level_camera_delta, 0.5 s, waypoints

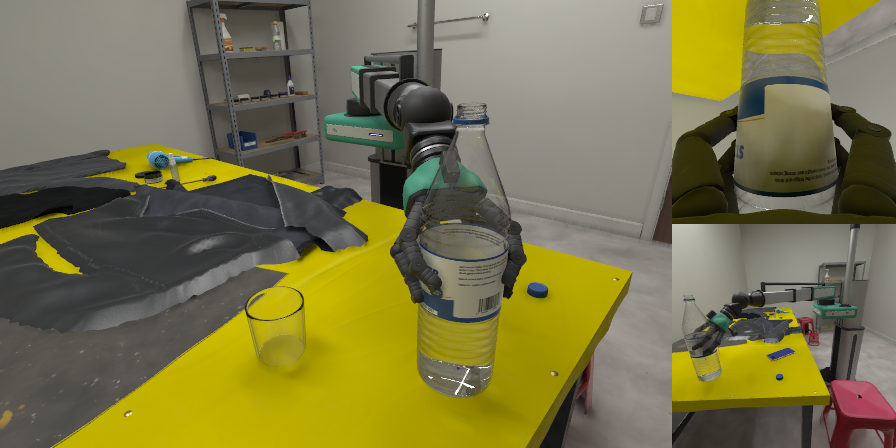R 120 224 350, 2 59 -81, 100 0 2, 77, tips 19 -45 146, 18 47 146, -18 38 146, -18 -35 146. Camera 1141, -2 39 92, 100 6 0

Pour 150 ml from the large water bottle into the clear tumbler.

R497499505501504487485t500536492i500449485m500452481r500544482
